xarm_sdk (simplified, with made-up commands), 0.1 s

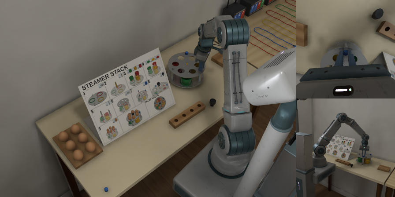R 458 -327 110, 0 -1 -100, -35 94 -1, 14. Base. Camera -162 700 1187, 46 -48 -75, -72 -70 0
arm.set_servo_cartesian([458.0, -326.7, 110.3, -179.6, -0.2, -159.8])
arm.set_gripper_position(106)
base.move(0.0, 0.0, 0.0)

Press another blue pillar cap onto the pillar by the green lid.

arm.set_servo_cartesian([458.1, -326.7, 103.2, -179.5, -0.1, -159.8])
arm.set_gripper_position(0)
base.move(-0.1, 0.0, 0.0)
